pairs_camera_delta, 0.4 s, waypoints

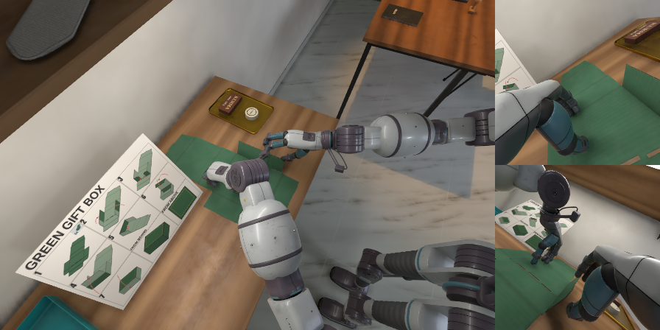R 105 -42 903, -56 32 76, -81 -42 -42, 60, tips 21 18 153, 30 98 154, 6 98 154. L -79 71 893, 4 49 87, 88 40 -26, 58, tips 23 -19 153, 30 -98 155, 6 -98 154. Base. Camera 830, -3 -50 -87

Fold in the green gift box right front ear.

R: position x=-11 y=+35 z=-7 rotation rx=+2.4 ry=-1.4 rz=+12.5 grip=+1 thumb thumb_x=+1 thumb_y=+0 thumb_z=+0 index index_x=+0 index_y=+0 index_z=+0 middle middle_x=+0 middle_y=+0 middle_z=+0 | L: position x=-1 y=+8 z=+12 rotation rx=-0.7 ry=-0.4 rz=-0.3 grip=-15 thumb thumb_x=+3 thumb_y=-5 thumb_z=+0 index index_x=+0 index_y=+0 index_z=-1 middle middle_x=+0 middle_y=-1 middle_z=+0 | base forward=+0 left=+0 turn_left=+0.0
